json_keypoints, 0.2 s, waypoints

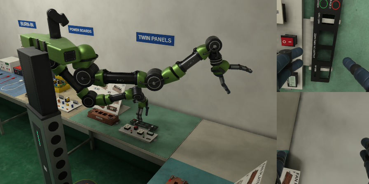R 598 -842 1366, 52 -63 -58, 37 -45 81, 126, tips 0 -75 146, 12 73 146, -12 74 147. L 547 -179 908, 0 -2 -100, 97 23 0, 69, tips 0 44 145, 12 -43 147, -12 -42 147. Base. Camera -551 -1365 1831, 61 68 -41, 74 -67 -2
{"right": {"points": [535.4, -766.6, 1435.6, 570.5, -809.0, 1306.4, 624.8, -874.4, 1425.2], "thumb": [0.0, -74.8, 145.6], "index": [11.5, 73.4, 146.3], "middle": [-11.5, 73.7, 146.7]}, "left": {"points": [547.1, -176.7, 1028.0, 590.4, -168.4, 907.9, 503.6, -188.7, 908.2], "thumb": [0.0, 43.8, 145.2], "index": [11.5, -42.6, 146.9], "middle": [-11.5, -42.4, 146.8]}, "base": [0.0, 0.0, 0.000]}

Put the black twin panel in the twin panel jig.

{"right": {"points": [534.8, -766.0, 1436.2, 570.0, -808.4, 1307.0, 624.3, -873.8, 1425.8], "index": [11.5, 73.5, 146.2], "middle": [-11.5, 73.6, 146.8]}, "left": {"points": [550.6, -180.6, 1008.0, 592.2, -170.5, 887.3, 505.3, -191.1, 888.7], "thumb": [0.0, 43.9, 146.0], "index": [11.5, -42.9, 146.9], "middle": [-11.5, -42.8, 146.9]}}
